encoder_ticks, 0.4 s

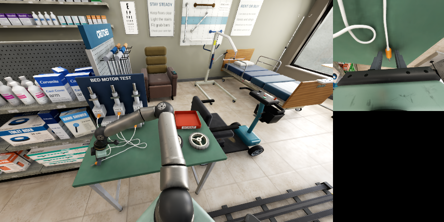R joints 44 73 75 109 -67 48 -24, 548 139 21, 8 40 -91, -98 20 0, 33. Torso joints 531. Base. Camera -7 89 705, 55 -55 -62, -71 -71 0
2553,2874,2902,3287,1280,2594,1780,33,531,0,0,2048

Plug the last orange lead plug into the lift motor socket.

2555,2883,2902,3288,1268,2596,1784,33,531,0,0,2048
